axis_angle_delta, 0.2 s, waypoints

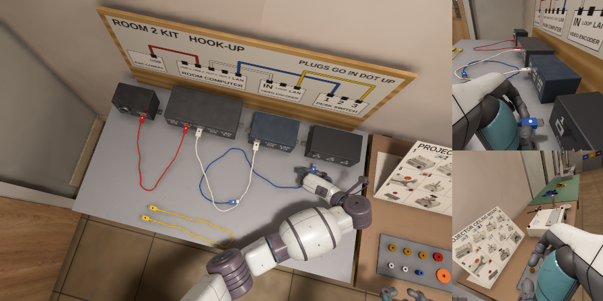R 606 -197 274, 59 43 -69, 57 -82 -3, 14, tips 24 34 133, 26 82 135, 9 54 93. L 800 164 48, 51 29 -81, 48 -88 -1, 2, tips 24 -41 133, 28 -71 136, 9 -56 78. Base. Camera 402 260 1160, 22 18 -96, 65 -76 0

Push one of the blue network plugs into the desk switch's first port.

right position: 0.0 0.1 0.0; rotation: 0.43 -0.56 0.71 0.1; gripper: 1.4; thumb: 0.0 0.0 0.0; middle: 0.0 0.0 0.0
left position: 1.7 0.2 -1.1; rotation: 0.02 0.20 0.98 3.6; gripper: 0.0; thumb: 0.3 -2.4 -1.3; index: 0.4 2.3 -1.6; middle: 0.0 0.0 0.0
base: 0.0 0.0 0.0
